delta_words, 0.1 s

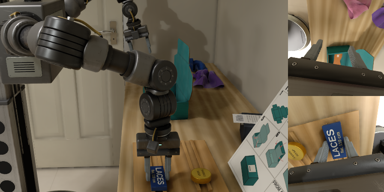R 31 507 766, 0 100 0, -100 0 -5, 41. L -16 336 1546, 24 97 2, 97 -24 -8, 70. Base. Camera 538, 0 34 94, 100 1 0

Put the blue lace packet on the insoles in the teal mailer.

R up 26 away 3 tipaway 0 close 3 L right 0 B500500500
